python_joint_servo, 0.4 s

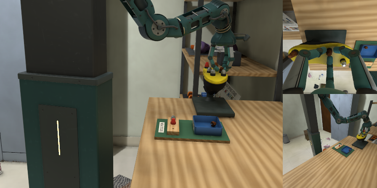R joints 53 30 82 23 -76 146, 426 -398 1007, 3 -4 -100, -95 31 -4, 23, tips 0 -19 152, 17 10 152, -17 10 153. Torso joints 814. Base. Camera -832 -432 1207, 93 28 -25, 29 -96 1
arm.servo_j([0.933, 0.525, 1.424, 0.395, -1.324, 2.542])
arm.gripper.move(0.023)
arm.move_thumb(0.000, -0.019, 0.152)
arm.move_index(0.017, 0.010, 0.152)
arm.move_middle(-0.017, 0.010, 0.153)
torso.move(0.814)
base.move(0.000, 0.000, 0.000)

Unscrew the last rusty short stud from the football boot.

arm.servo_j([0.877, 0.489, 1.487, 0.115, -1.235, 2.974])
arm.gripper.move(0.024)
arm.move_thumb(0.000, -0.020, 0.152)
arm.move_index(0.018, 0.010, 0.152)
